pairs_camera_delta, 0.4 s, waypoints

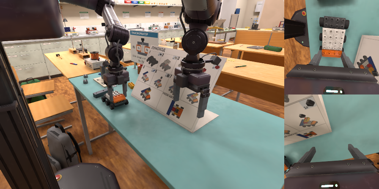R 152 36 535, 2 90 44, 44 39 -81, 110. L -116 9 772, 2 90 44, 81 -27 52, 63. Base. Camera 402, -2 -90 -44

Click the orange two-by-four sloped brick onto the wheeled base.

R: position x=+0 y=+0 z=+0 | L: position x=+0 y=+5 z=+2 rotation rx=+0.0 ry=+0.2 rz=+0.1 grip=-10 | base forward=+0 left=+0 turn_left=+0.0
